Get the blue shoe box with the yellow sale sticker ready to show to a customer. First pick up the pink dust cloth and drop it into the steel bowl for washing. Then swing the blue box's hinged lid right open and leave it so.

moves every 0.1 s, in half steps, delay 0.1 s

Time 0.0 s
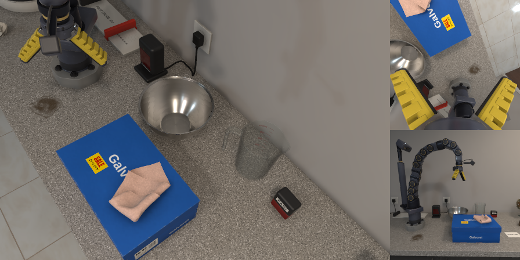C554 R449601358494599491401493490088e429546403

hold
R501504498500504500500
R503508497498512499500
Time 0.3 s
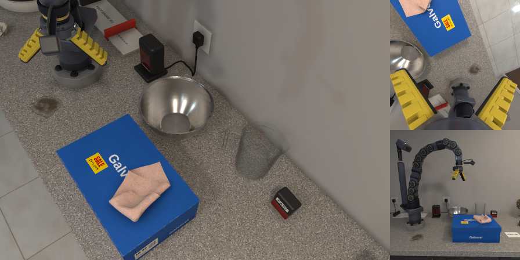C554 R449601358494599491401493492088e429546403

R507516495498522496500
R511524491497534495500
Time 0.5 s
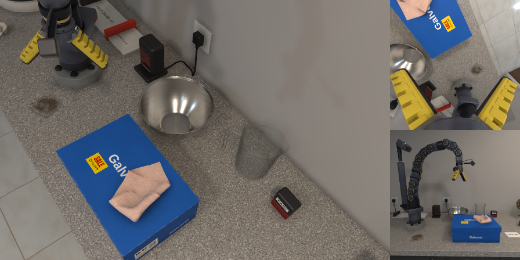C554 R450603357495599491400495500088e429547402

R516530487494546492500
R520534483493554489500
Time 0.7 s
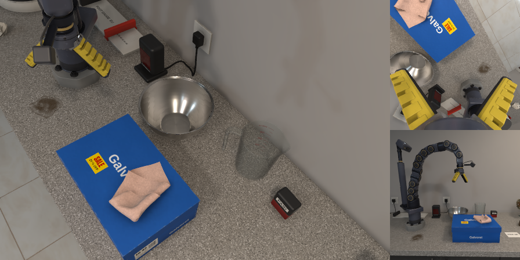C554 R452606356496599490401498517088e430548401

R520538483493558489500
R520540483493560489500
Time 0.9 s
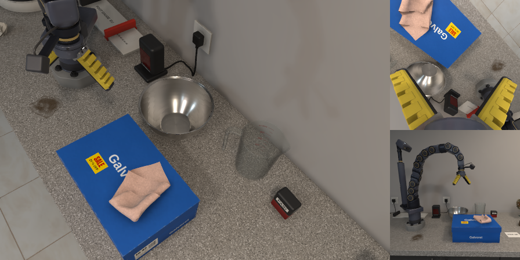C554 R454610353498599488408503538088e432550400

R519540484493560489500
R520540483493560489497
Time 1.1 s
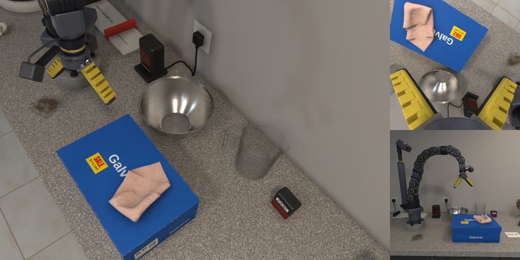C554 R456615352499599486419507558088e433552398

R520540483493560489500
R520538483493560489496
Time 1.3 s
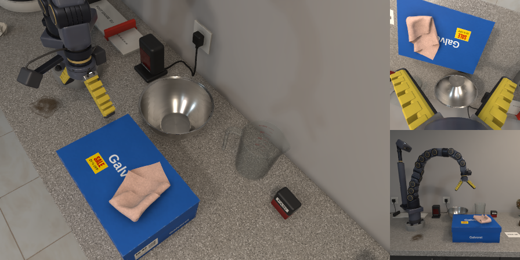C554 R458618350499599485430511571086e434553397

R519538484495560488500
R520540483493558486500
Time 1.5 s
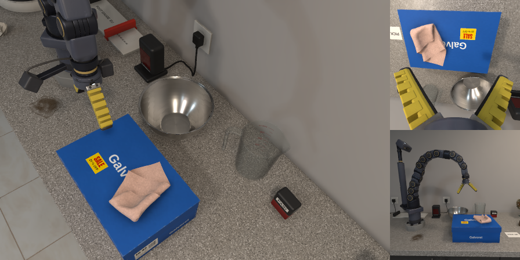C554 R461624348500598482454516587084e438556395

R519540484497558485500
R521540484497558482500
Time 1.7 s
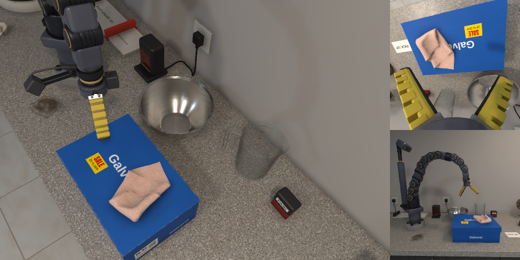C554 R463628346502598480476520595084e440559393

R520540483497556479500
R519538484499556476497
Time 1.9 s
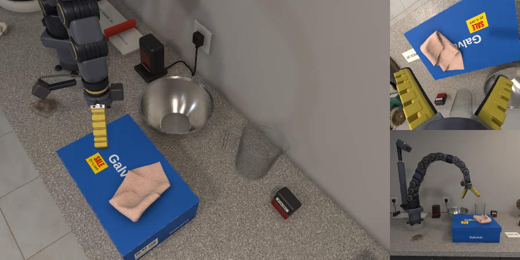C554 R465632344504598479493521597084e441560392

R520538483499556476497
R520538483498556475500
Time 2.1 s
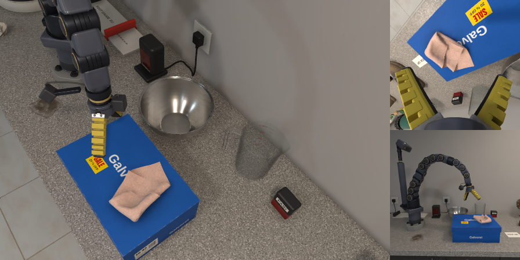C554 R467636343508597478516521596082e442563390

R519540484498554475500
R520540483498554475500
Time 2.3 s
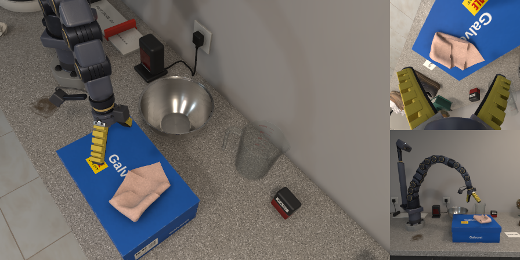C554 R470641340514595473543519588082e443567388

R519540484499556476500
R519538484499556476500
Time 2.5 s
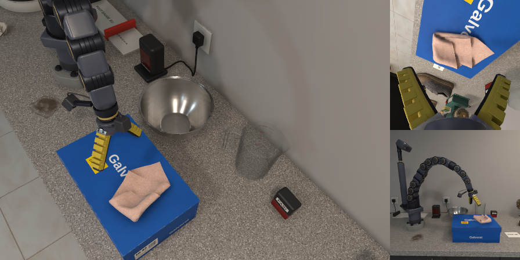C554 R471645339516594471558515580082e444569387

R520536483499552476500
R516532484500546479500
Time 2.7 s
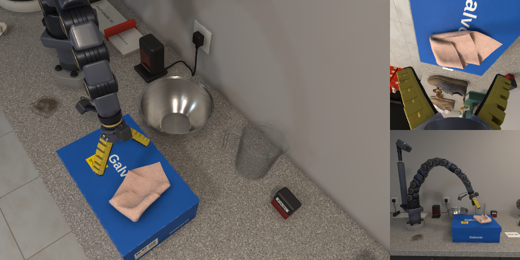C554 R474650336519592466577507563082e447573386

R511524491499534483500
R507516495499522489500
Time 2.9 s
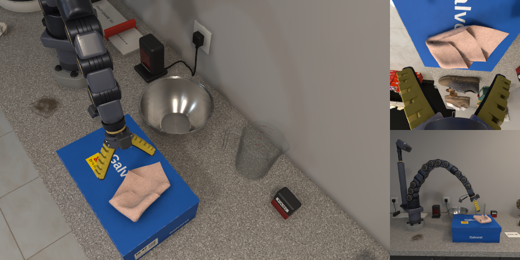C554 R475652335520591464584503553082e448575385

R505510497500512494500
hold
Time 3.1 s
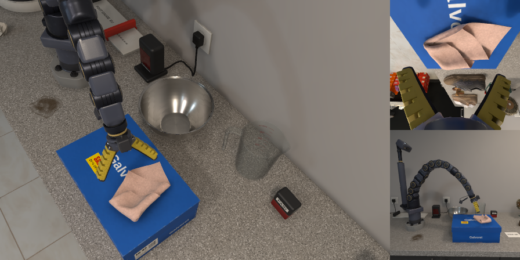C554 R476654334520590462588500547082e449576385

hold
R500500500
R501510496
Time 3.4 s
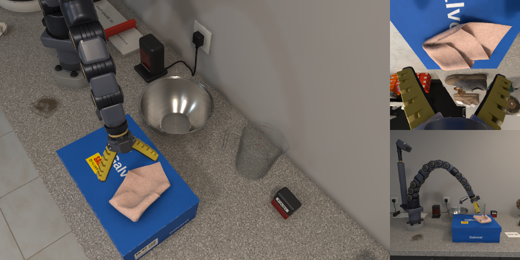C554 R476654334520590462588500547082e449577385

R505522491
R510538482
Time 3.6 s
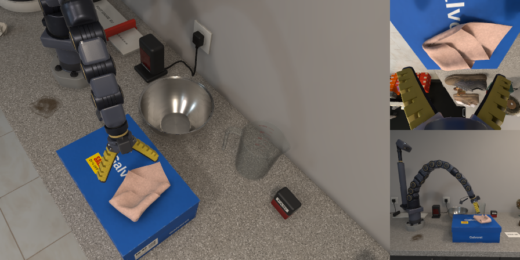C554 R476655334520590462588500547082e449577384

R513552475
R515554473
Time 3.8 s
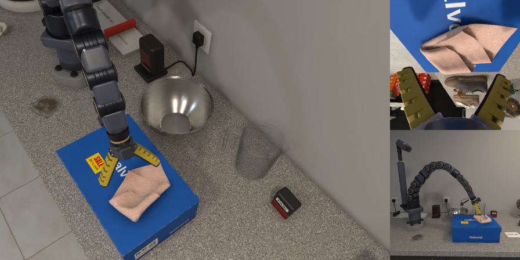C554 R478661331520590462588500547082e451584380

R512548476
R510544482
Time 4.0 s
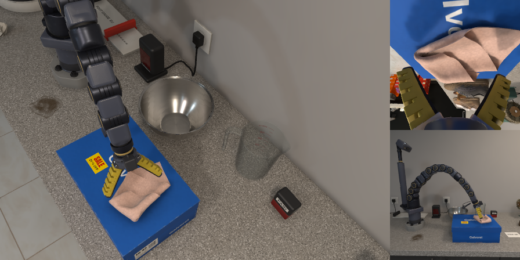C554 R479665329520590462588500547082e452586379

R507532485
R506522490
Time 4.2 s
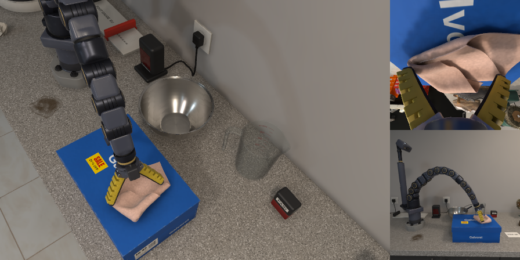C554 R480671327520590462588500547082e454593375

R502514494500500500490
R500504500500500500490
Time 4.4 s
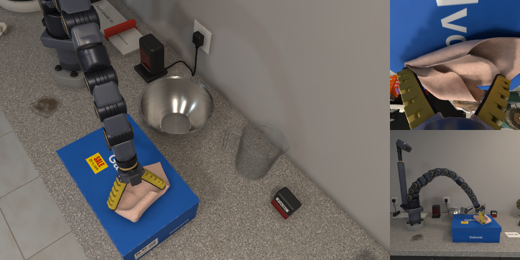C554 R481673325520590462588500547083e454594375

R497498503500500500490
R498500506502500501490
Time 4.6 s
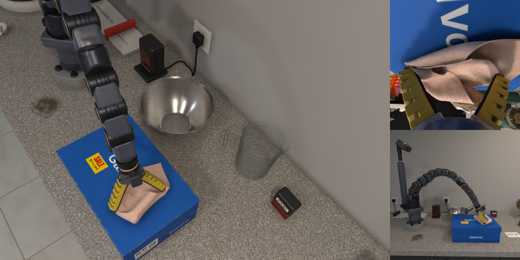C554 R481672325520590461588500547077e454593375

R498498506500500500490
R497498503500500500490
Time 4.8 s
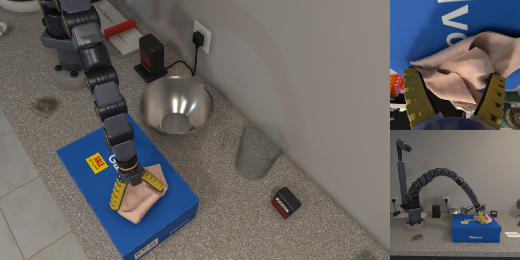C554 R481672326520590462588500547075e454593375

R500500500503500500490
R503502497503500500490
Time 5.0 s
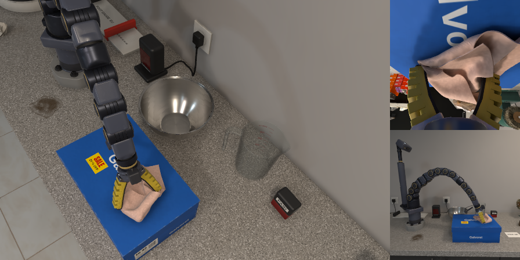C554 R480671326520590461588500547064e454592375

R503504497500500500490
R503504497500500500490
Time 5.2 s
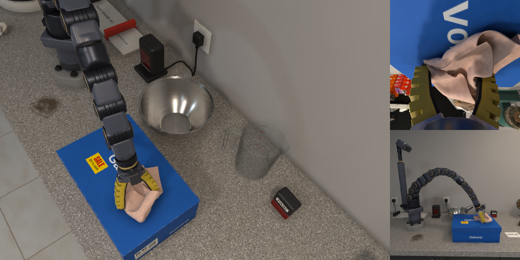C554 R481670325520590462588500547056e454592375

R501506498502500501490
R500506500502500501490
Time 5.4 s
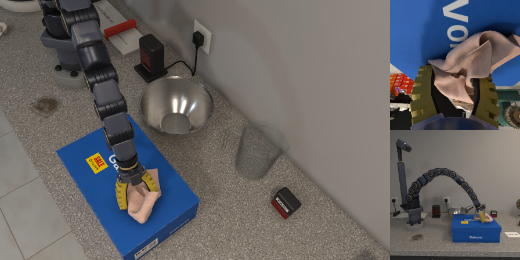C554 R481670325520590461588500547048e454592375

R499508502500500500490
R499508502500500500490
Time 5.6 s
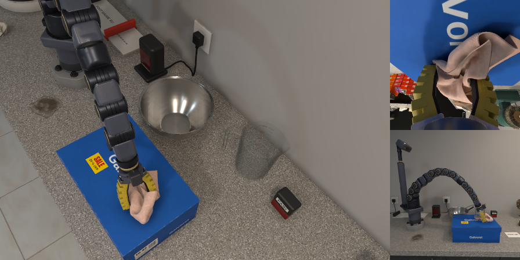C554 R481670324520590461588500547040e454592375

R497506503502500501490
R496498505502500501490
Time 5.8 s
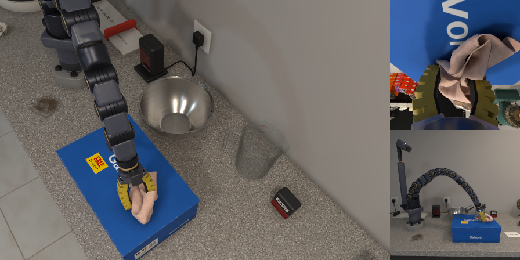C554 R481670324521590461588500547033e454592375

R495486509502500501490
R496464515500500500490
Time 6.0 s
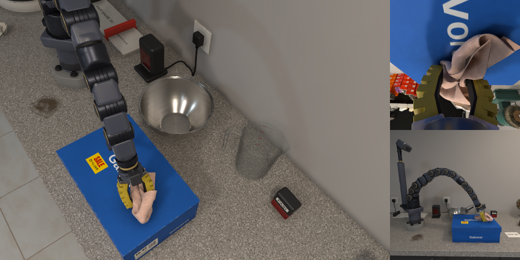C554 R481669325521590462588500547025e454591376

R496446520500498500490
R503434531502496501490
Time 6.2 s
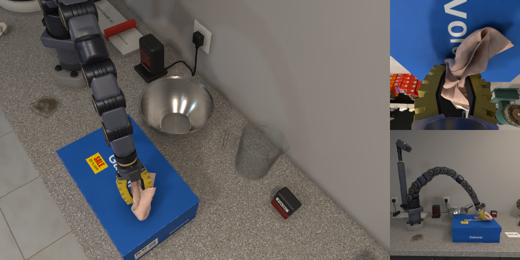C554 R480665327521590462588500547017e453586378

R510428540502492501492
R517430545502490501494
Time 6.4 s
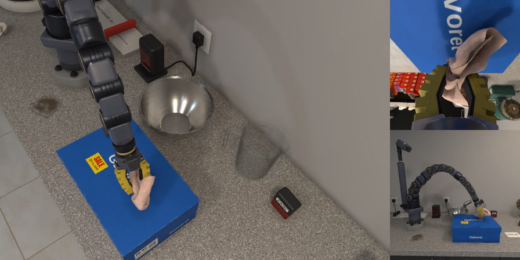C554 R481657331521590463587500549010e452579383

R519436545502488501500
R517452535502490501500
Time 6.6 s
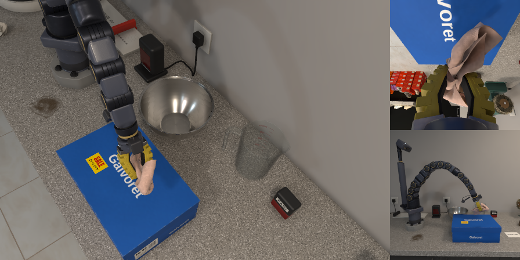C554 R483650336522590464585500553008e452573388

R510470522502494501500
R505486510
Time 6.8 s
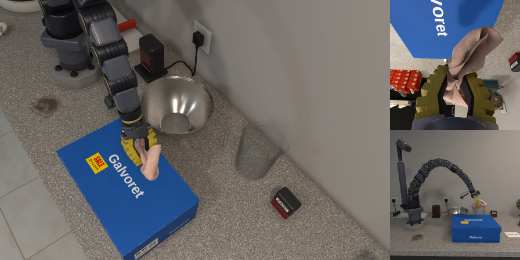C554 R484645340523591465583500556008e452570390

R503494503
hold
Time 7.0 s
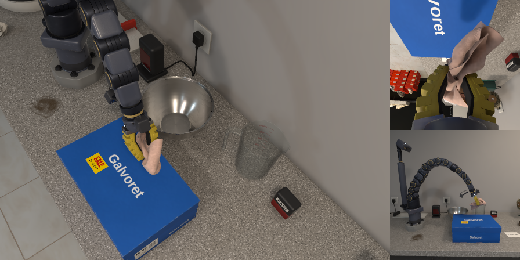C554 R485644340523591465583501556008e452570391

hold
hold
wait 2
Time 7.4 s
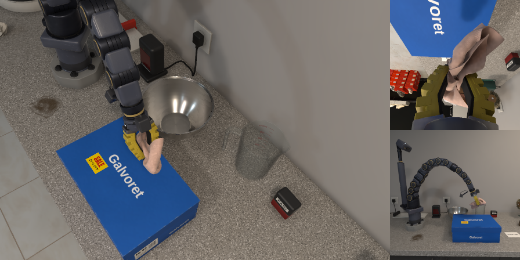C554 R485644340523591465583500556008e452570391

R502502513500498500500
R506502526500496500500
R512504547502492501500
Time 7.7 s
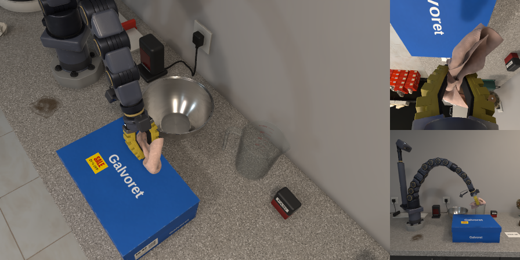C554 R485644342523591465582500557008e453569393

R516506568502488501500
R521510586503484503500
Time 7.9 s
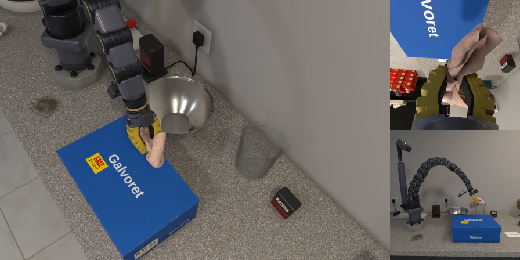C554 R486644346524591466581501559008e453569394

R525510594503482503500
R525508600502482501500
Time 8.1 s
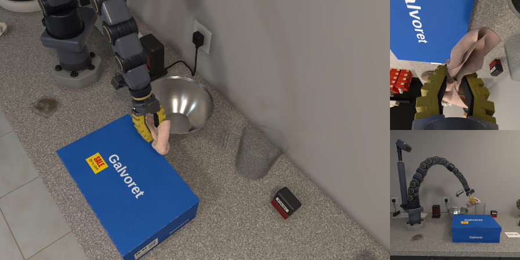C554 R489646358526592469576501565008e455566403

R524510602502482501500
R525508600502482501500
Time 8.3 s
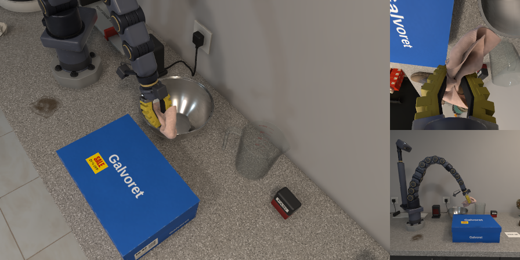C554 R492647369527592471571501570008e457565410

R524510599503482503500
R524512596503482503500
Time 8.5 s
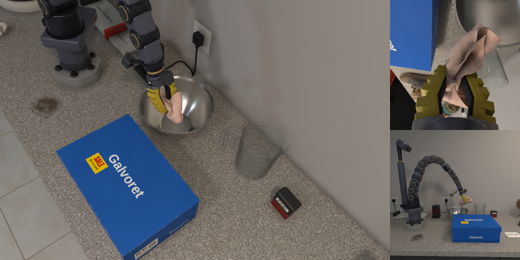C554 R495647381529592473566501575008e459564416

R522516592503484503500
R520528575502486501500
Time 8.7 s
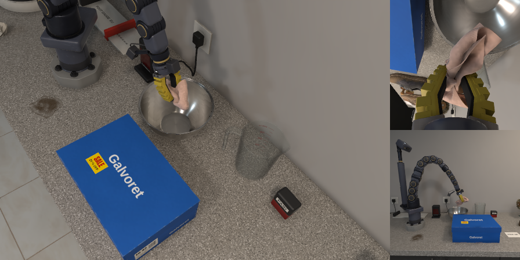C554 R498649391529593476561501579008e461564423

R514544554502488501500
R507566532503490500500
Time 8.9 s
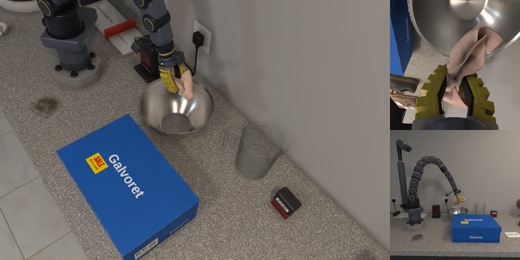C554 R500652397530593477558501581008e463565424

R502580513503492500500
R499580502
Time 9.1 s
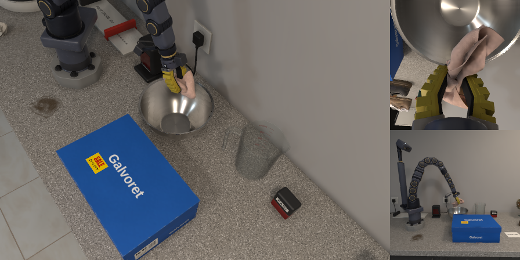C554 R500661401531593480554500584008e468573422

R497568497500496500500
R498550496
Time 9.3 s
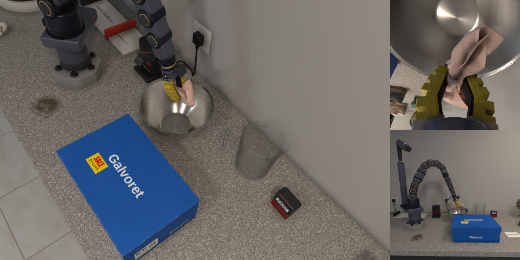C554 R501670401531593481553500585008e471579419

R498532496500498500529
hold
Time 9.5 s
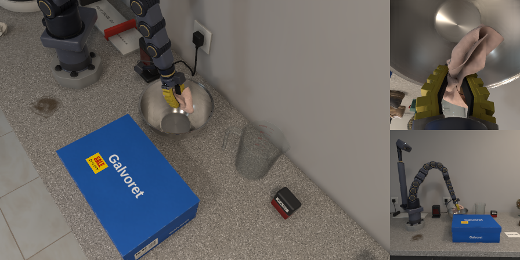C554 R500675401531593481552500585009e472583417

R500498500500500500540
R502490501500500500528
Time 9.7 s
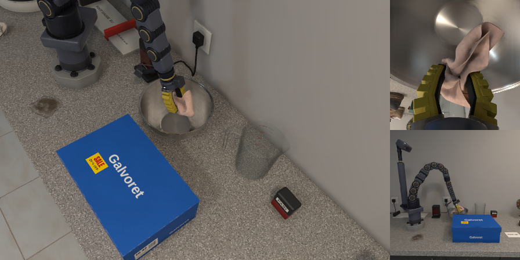C554 R500676401531593481552500585042e472582417

R500490500
R500494500
